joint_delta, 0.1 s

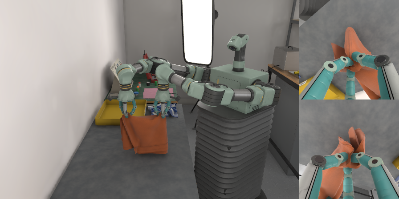R joints 109 24 -108 54 -107 112 -59, 635 -239 955, 0 0 -100, -65 -76 0, 5, tips 0 -10 144, 5 5 145, -13 4 143. L joints 99 -7 -80 72 -129 127 85, 475 -123 953, 0 0 -100, 65 76 0, 13, tips 0 14 145, -6 0 144, -22 -8 144. Torso joints 248. Base. Camera 1258 878 1542, -53 -76 -37, -82 58 -2

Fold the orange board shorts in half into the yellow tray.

R522479496475498527536505t500518489i476484479m521491486 L534532494507531510415496t500481489i479516478m524510488 B500500500
